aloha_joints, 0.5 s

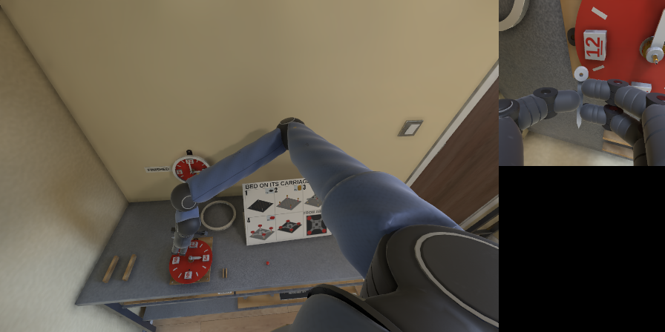R joints 79 29 -105 122 -64 -45 26, 636 8 83, 42 18 -89, -80 53 -27, 0, tips 0 -13 159, 15 9 161, -15 9 160. Torso joints 791. Base. Camera 132 -47 837, 67 -38 -63, -49 -87 0
[1.371, 0.499, -1.840, 2.135, -1.125, -0.787, 0.451, 0.00, 0.000, -0.013, 0.159, 0.015, 0.009, 0.161, -0.015, 0.009, 0.160, 0.791, 0.000, 0.000, 0.000]

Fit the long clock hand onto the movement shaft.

[1.349, 0.468, -1.735, 2.086, -1.354, -0.517, 1.338, 0.00, 0.000, -0.010, 0.157, 0.015, 0.005, 0.159, -0.015, 0.007, 0.160, 0.792, 0.000, 0.000, 0.000]
